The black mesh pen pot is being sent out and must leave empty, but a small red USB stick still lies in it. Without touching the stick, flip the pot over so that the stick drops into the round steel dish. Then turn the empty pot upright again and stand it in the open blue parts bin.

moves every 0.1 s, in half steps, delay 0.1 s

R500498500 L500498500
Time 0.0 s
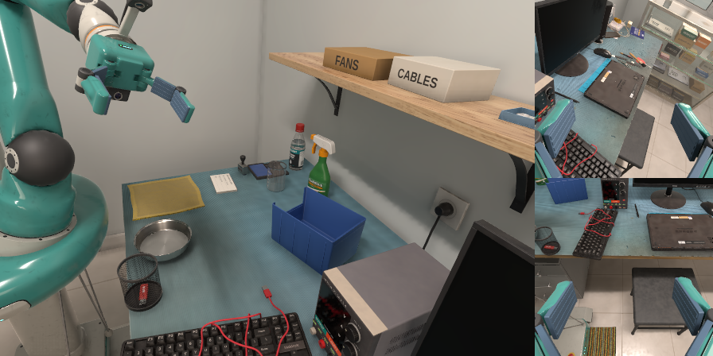C529 R385562259581547535542495410096e301506293 L465531342558535426432472433096e371498422

L500504500504504501500
L500518502508508501500
L503536505514516503500
L505554507519524506500
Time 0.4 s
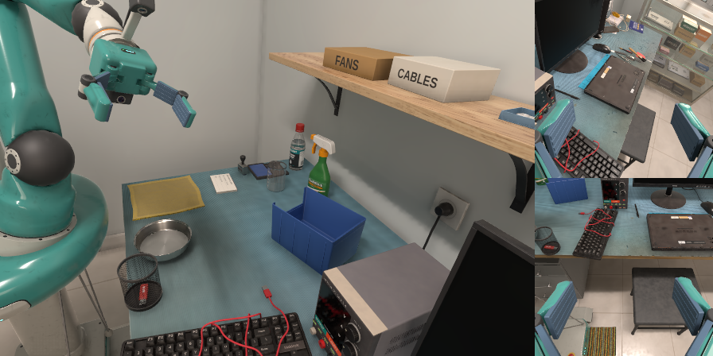C529 R385562259581547535542495410096e301506293 L465534342554539425429474435096e371497419

L506570513524532504500
L503584525522542504500
L503590537516546503500
L500592545512548502500
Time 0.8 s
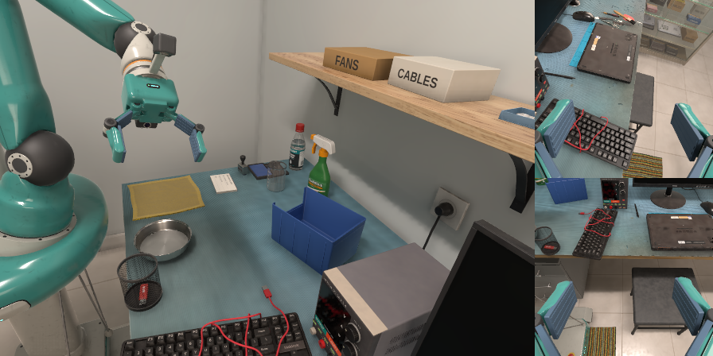C529 R385562258581547535542495409096e301506293 L466550346532552421414480452096e380489402

L496592552506548499500
L493590560500548498500
L488590563498548498500
L486590564494548497500
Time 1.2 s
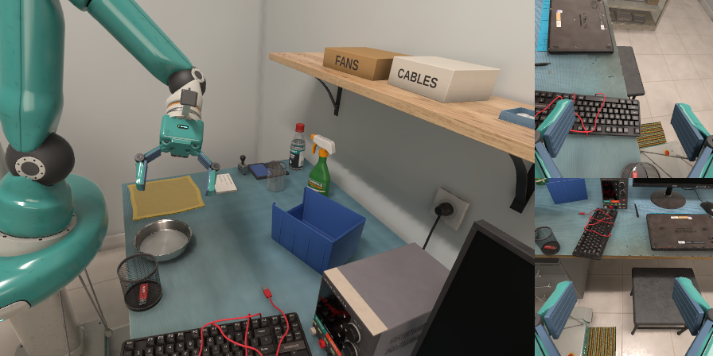C529 R385562258581547535542495409096e301506293 L465571358503555416403482484096e408489395

L483590566491548496500
L481592568491548496500
L479592567489546494500
L478592565487546493500
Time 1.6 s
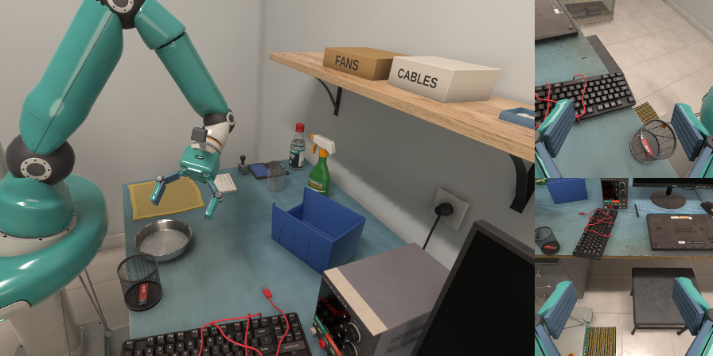C529 R385562259581547535542495410096e301506293 L461591373475548416403485520096e435501404

L474594562485546493500
L471594556485544493500
L467586543487538493500
L469574527491532494500
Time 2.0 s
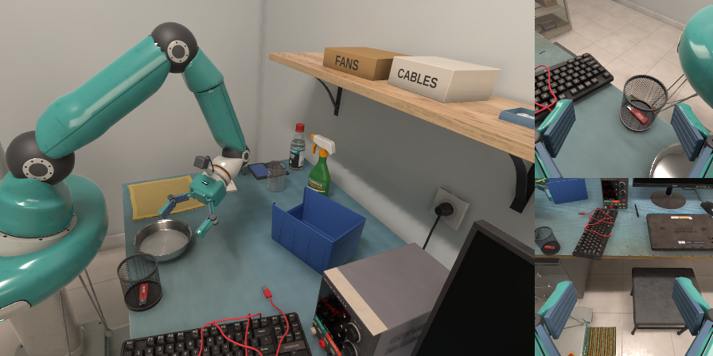C529 R385562259581547535542495410096e301506293 L456609384453540421413493548096e454521415

L473558511493522495500
L480540500497514495500
L486522497498508498500
L492508499
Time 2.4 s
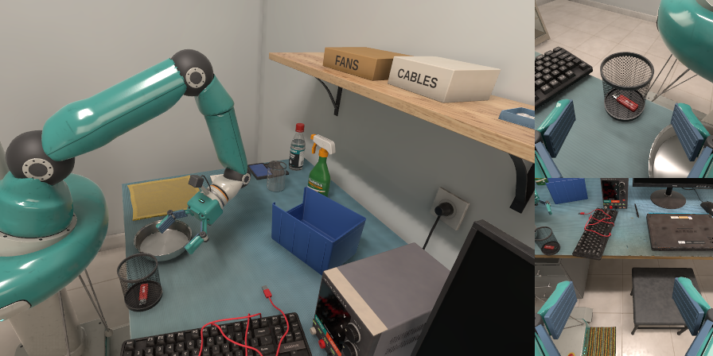C529 R385562259581547535542495410096e301506293 L450623388441537428423500563096e460533418

hold
hold
hold
hold
hold
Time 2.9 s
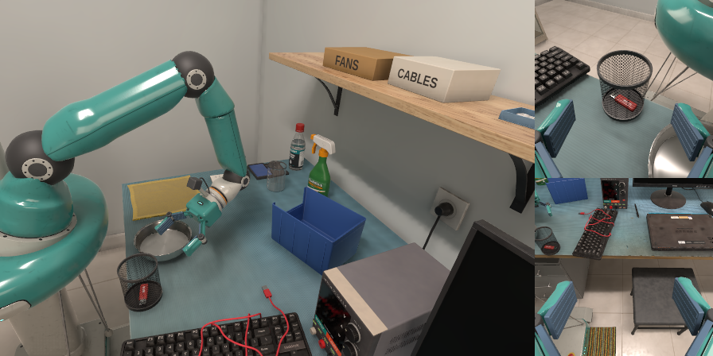C529 R385562259581547535542495410096e301506293 L449623387441537429423500564096e461534418

L502496502
hold
hold
L496498497
L488504488
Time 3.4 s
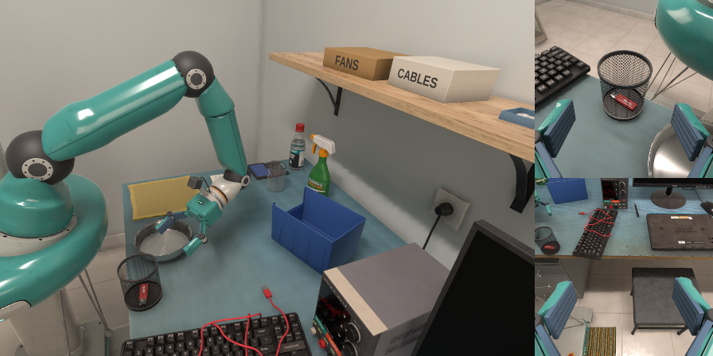C529 R385562259581547535542495410096e301506293 L450623388441537429423500564096e461534418

L479514474
L465528457
L454536444
L452532444
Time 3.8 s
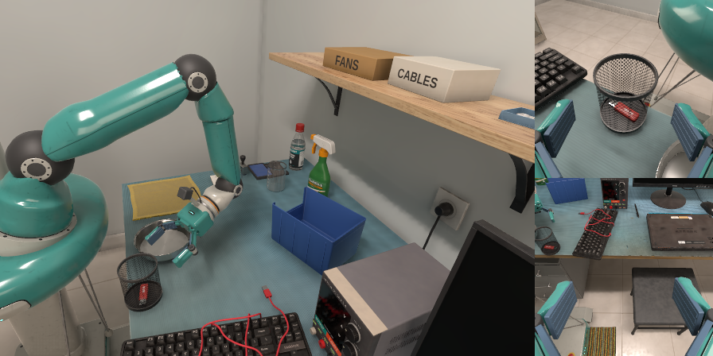C529 R385562259581547535542495410096e301506293 L444628380441537429423500564096e462535416

L455522449
L465512461
L475504473500500500476
L488500486
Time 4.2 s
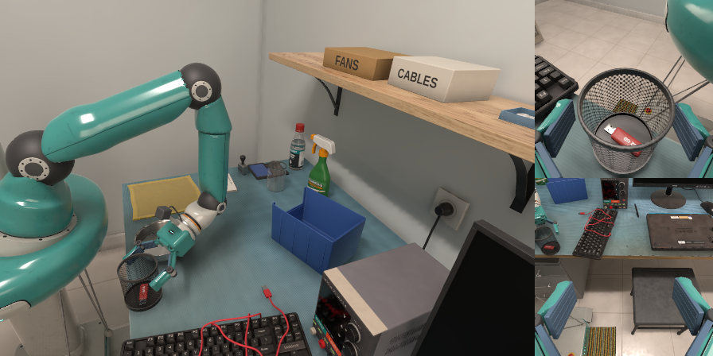C529 R385562258581547535542495409096e301506293 L435633370441537429423500564096e465539413

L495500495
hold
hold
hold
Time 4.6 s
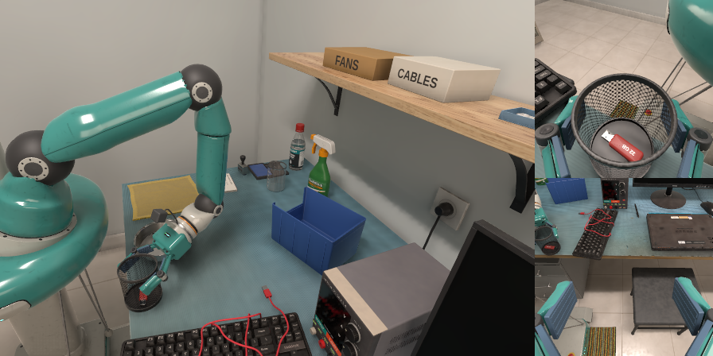C529 R385562259581547535542495410096e301506293 L434633368441537429423500564079e466539412

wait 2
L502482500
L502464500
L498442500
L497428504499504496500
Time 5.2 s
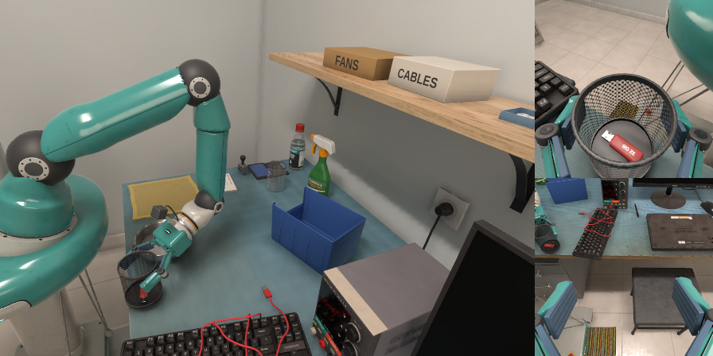C529 R385562259581547535542495410096e301506293 L434630368441537429423500564079e464536411

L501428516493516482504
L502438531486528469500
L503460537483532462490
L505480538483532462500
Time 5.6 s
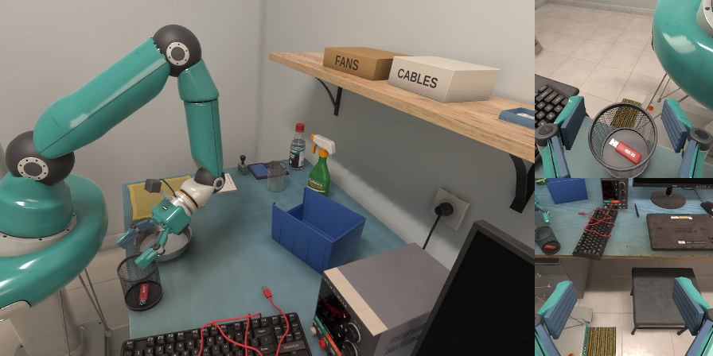C529 R385562258581547535542495410096e301506293 L434615372439542433431513572079e455520409

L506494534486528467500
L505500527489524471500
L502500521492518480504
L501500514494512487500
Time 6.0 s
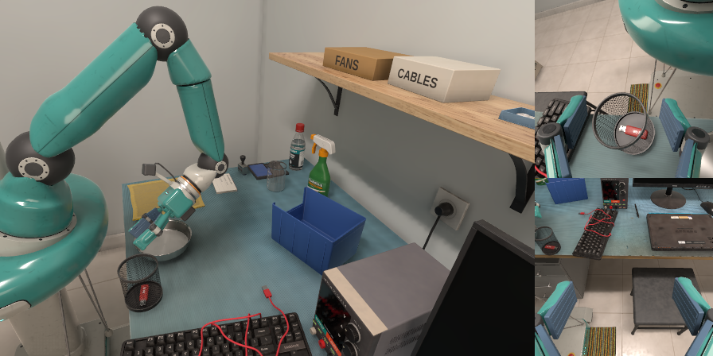C529 R385562259581547535542495410096e301506293 L435613379438552441454536581071e450514408

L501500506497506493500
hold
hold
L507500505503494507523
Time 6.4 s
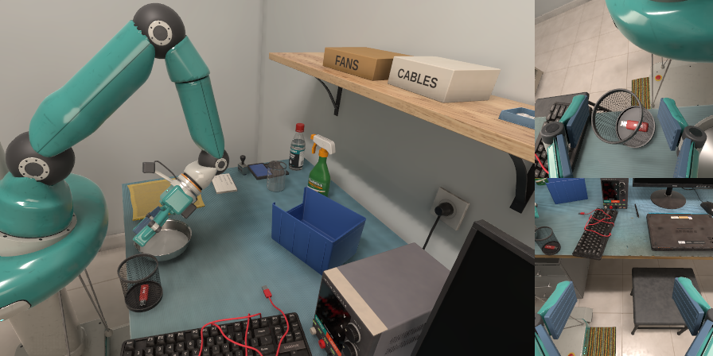C529 R385562259581547535542495410096e301506293 L435613381438554444461541582073e450513408

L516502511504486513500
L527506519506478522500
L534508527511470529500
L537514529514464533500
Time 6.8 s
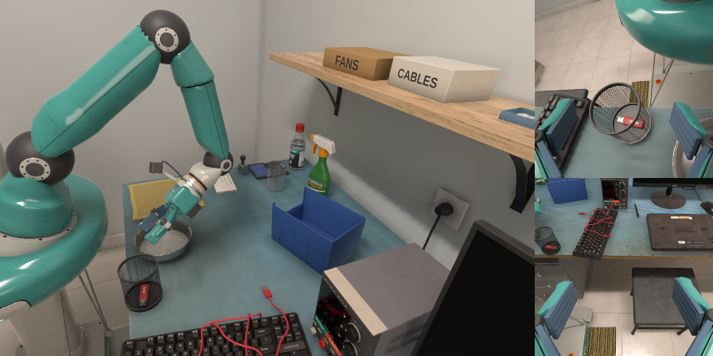C529 R385562258581547535542495410096e301506293 L439614383438550439450535579096e452517411

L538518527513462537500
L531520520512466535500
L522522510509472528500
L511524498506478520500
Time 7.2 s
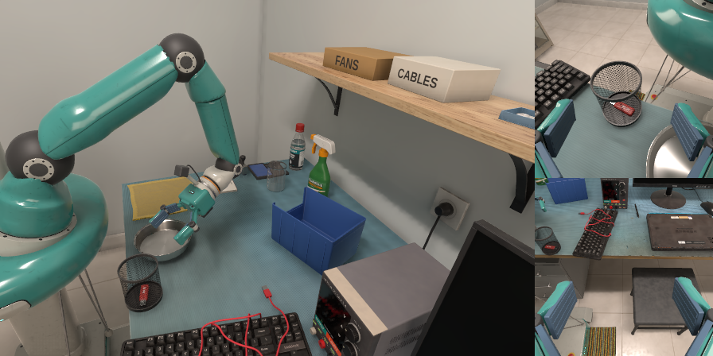C529 R385562259581547535542495410096e301506293 L446618389444541428424511565096e457527418

L500522490504486513500
L498512491503492507500
hold
hold
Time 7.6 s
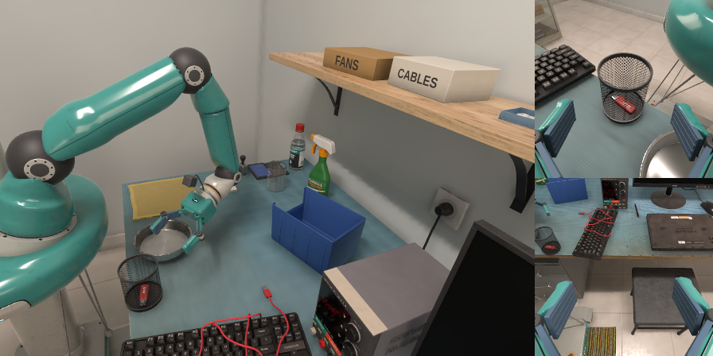C529 R385562259581547535542495410096e301506293 L448623388449537423417499555096e459533421

L490508488
L481520474
L469530458
L462536444
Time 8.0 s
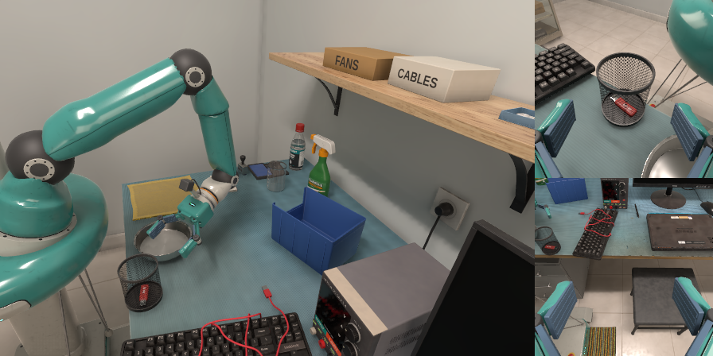C529 R385562259581547535542495410096e301506293 L446625385449537422416500555096e460534420

L459532439
L462522444
L469512458
L479504472500500498477
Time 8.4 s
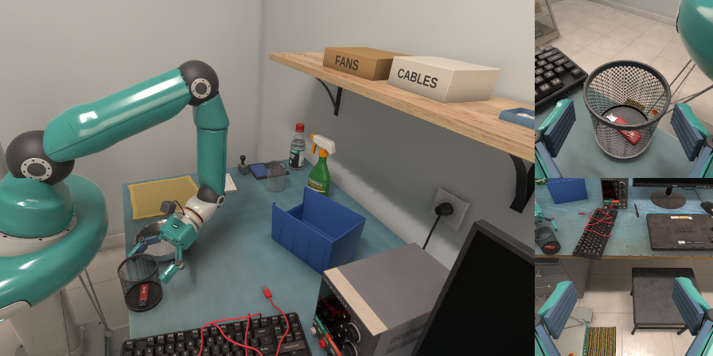C529 R385562259581547535542495409096e301506293 L437632372449537423417500555096e464539416

L490500486
L497498495
hold
hold
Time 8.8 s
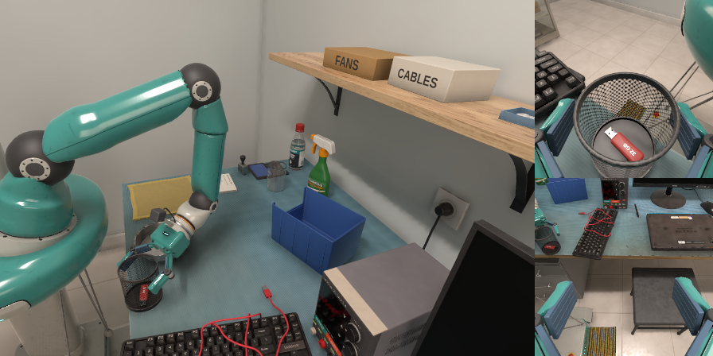C529 R385562259581547535542495410096e301506293 L435633368449538423417500555090e465539415

hold
hold
hold
L500484500
L500464500
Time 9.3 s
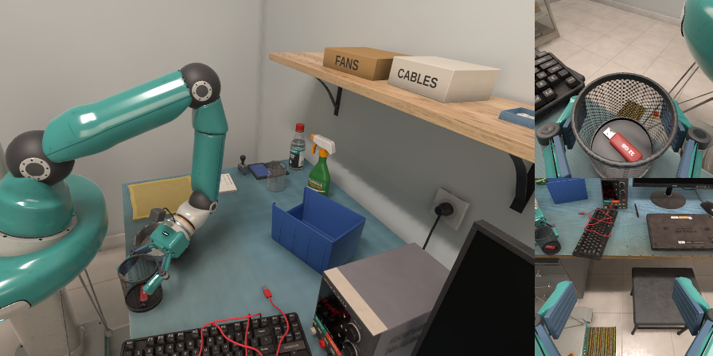C529 R385562259581547535542495410096e301506293 L434633368449538423417500555077e465539415

L500442502
L499428504499504496500
L501426516493516482500
L503438529488528467500
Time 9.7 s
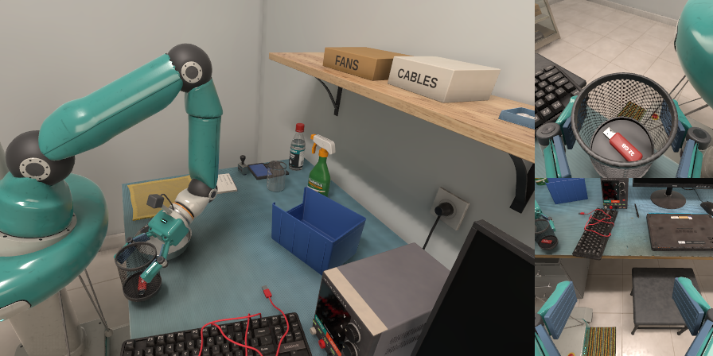C529 R385562259581547535542495410096e301506293 L435622368449539423417501556077e459528413

L503460537485534461500
L503482537487536461500
L504494533488532465500
L505498527491524472500
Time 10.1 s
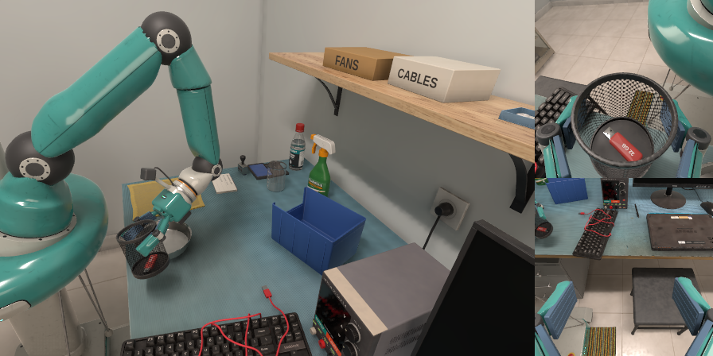C529 R385562259581547535542495410096e301506293 L435613375443547432436528572077e451516410

L504500521494518478500
L503502515495512485500
L500500508497506493500
hold
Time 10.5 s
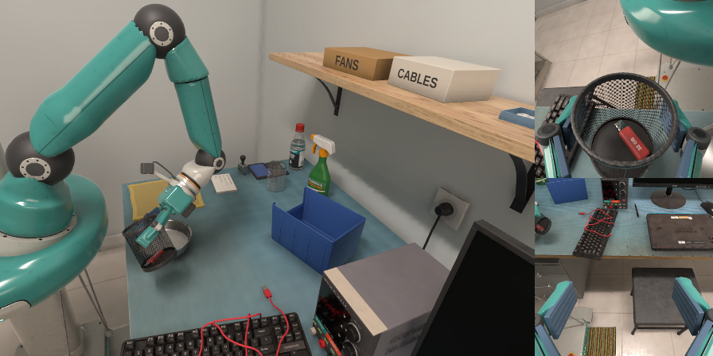C529 R385562259581547535542495410096e301506293 L436614380443553438454541578077e449514409

hold
hold
L501500506498506491492
L503504515493514482500
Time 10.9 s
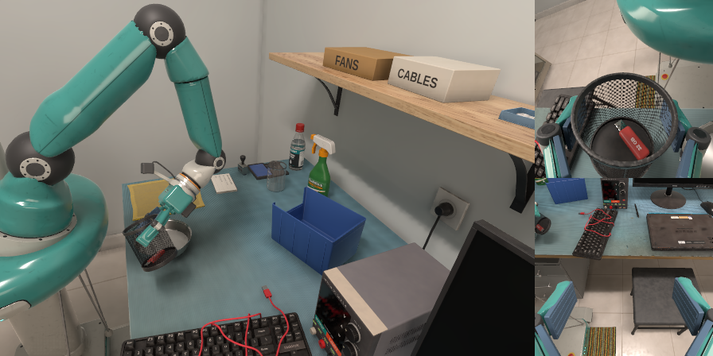C529 R385562259581547535542495410096e301506293 L436614381442554438455542579077e449514410

L503508525489522473500
L506514534486530465500
L507516540483536458500
L508518542480538454500
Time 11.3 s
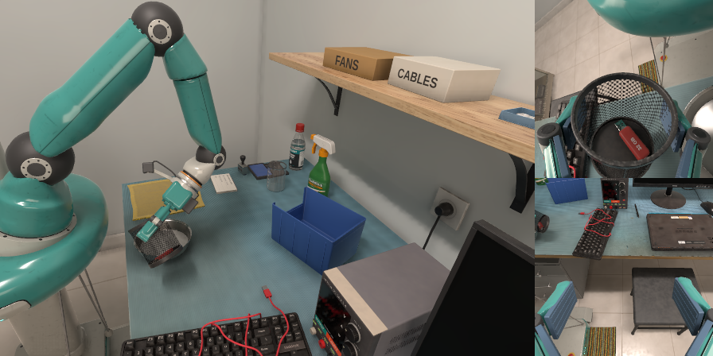C529 R385562259581547535542495410096e301506293 L437617387444561444482557580077e448513410

L508518542479538451500
L507518538477536451500
L506518532474532452500
L505518525472530456500
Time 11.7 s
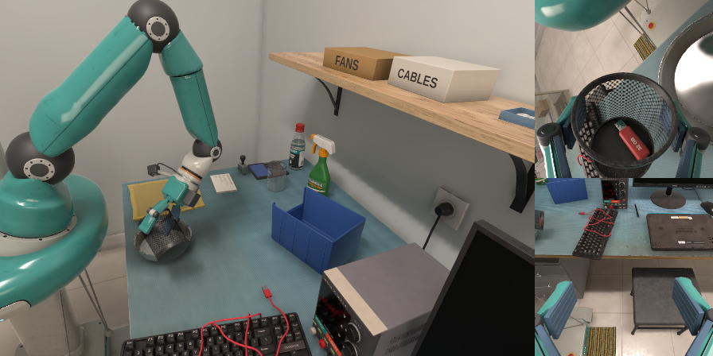C529 R385562259581547535542495410096e301506293 L438621395454571447526568569077e446512412

L504516521472528456500
L505516517472526456500
L501518514472526456500
L500520512472526456500
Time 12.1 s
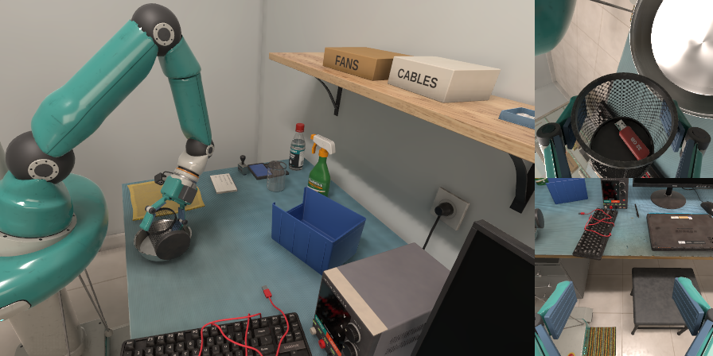C529 R385562259581547535542495410096e301506293 L439626399467572440560566546077e445514418

L496518511475524459500
L494518509478522463500
L491514506484520468500
L491512504487518473500
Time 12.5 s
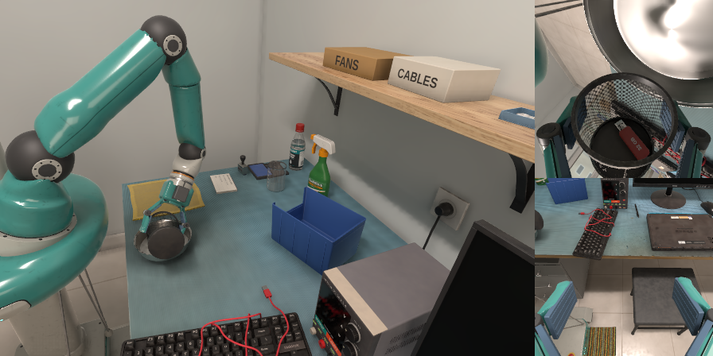C529 R385562259581547535542495410096e301506293 L438630401476569432583550523077e446519425

L493508505486516475500
L493506507486516477500
L493504507485516481500
L493504505484514487500
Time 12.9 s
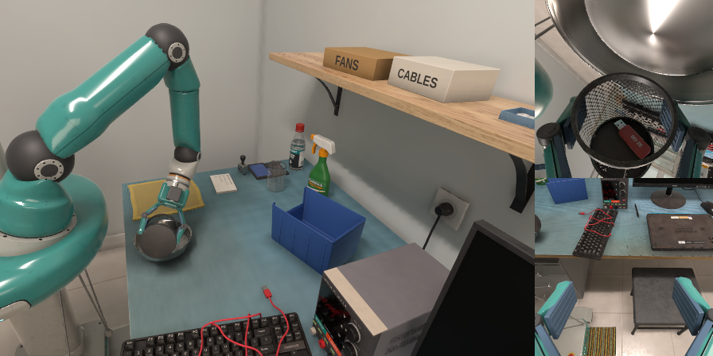C529 R385562259581547535542495410096e301506293 L437632403480566428593536507077e446523429

L495504503487512492500
L495502503489510494500
L495498503491508496500
L497498504492506499500
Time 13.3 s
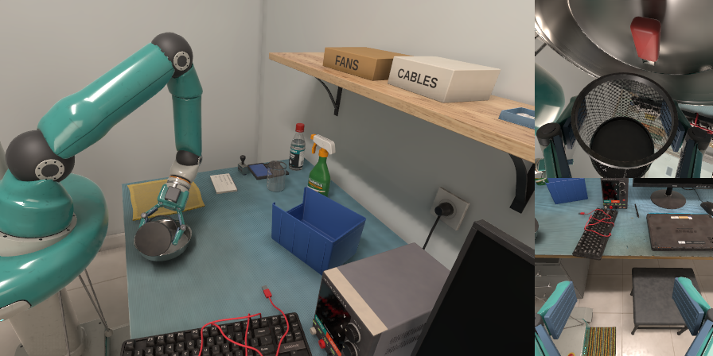C529 R385562259581547535542495410096e301506293 L436634403478561424595529496077e447527433

L499500504492504499500
L497498504492504500500
L497498504492504500500
L499496504490504500500
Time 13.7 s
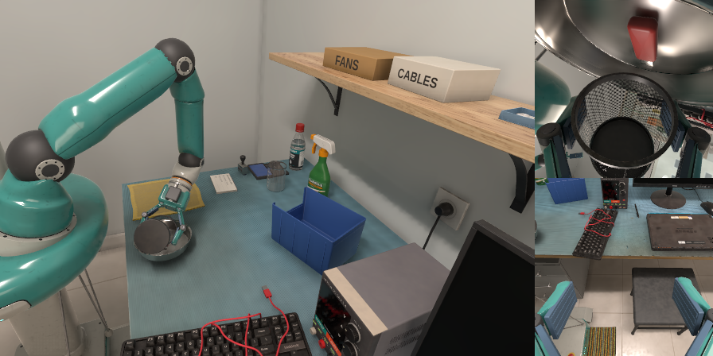C529 R385562259581547535542495410096e301506293 L435634404475556421595529491077e448530434

L499496504490504500500
L497496504491504502500
L498496502491504502500
L499494504487504502500
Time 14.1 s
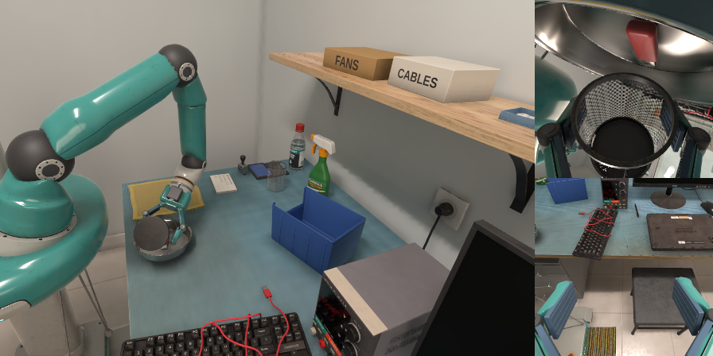C529 R385562259581547535542495410096e301506293 L435633405473550418595529486077e448533436

L499492504483504505500
L499488508480504506500
L498482510474506509500
L498478512470508511500
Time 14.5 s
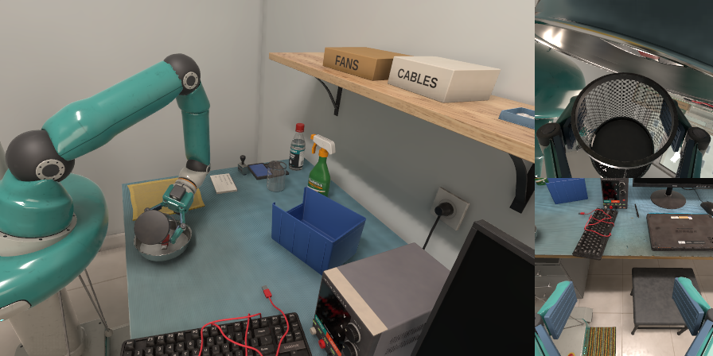C529 R385562259581547535542495410096e301506293 L435632406468538413593530479077e449539439

L500480510472508509500
L499482508478506508500
hold
hold
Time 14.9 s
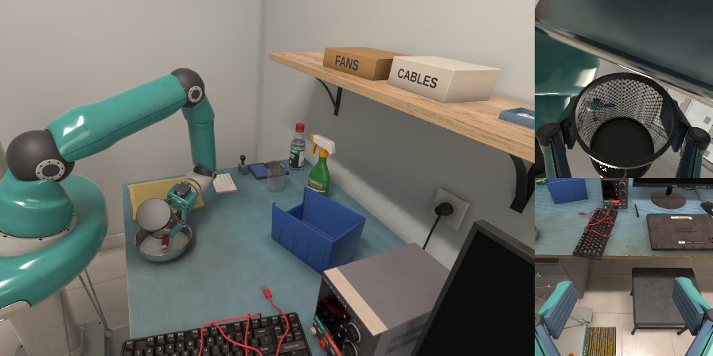C529 R385562259581547535542495410096e301506293 L434628408462519410590531469077e451547441

hold
L510490500500496508500
L522482500501492516500
L538474503501486527500
